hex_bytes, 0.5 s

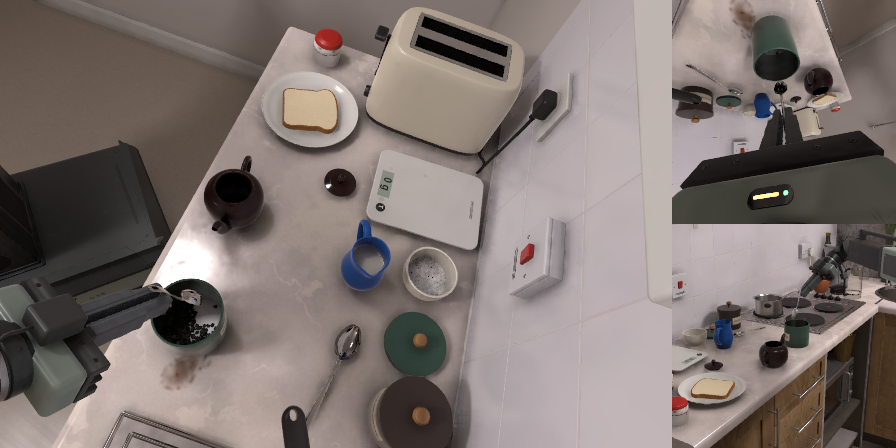R -125 500 139, 56 63 54, -71 2 71, 7. Camera 703, 15 88 45, 99 -17 0

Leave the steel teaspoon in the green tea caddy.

92D801B5F7C7CF9840FF3
